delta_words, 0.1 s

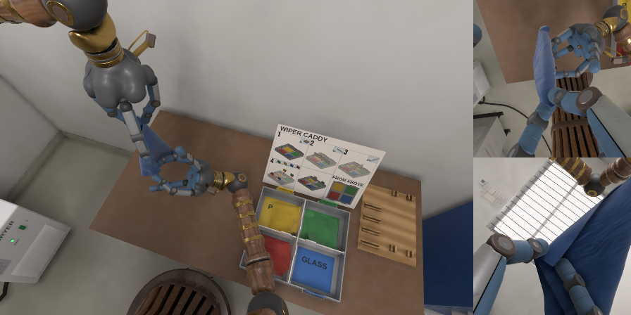R -240 706 334, -86 -50 -7, -8 1 100, 20, tips 0 -20 179, 146 0 157, 0 19 178, -146 0 158. L -229 488 371, 0 100 0, 95 0 30, 0, tips 0 7 178, 115 0 177, -2 -8 179, -116 0 177. Base. Camera 1090, 0 88 48, 100 0 0

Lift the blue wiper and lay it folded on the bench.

R right 0 open 1t500500500i500500500m500500500r500500500 L right 0 open 1t500471478i500500500m503541465 B500500500
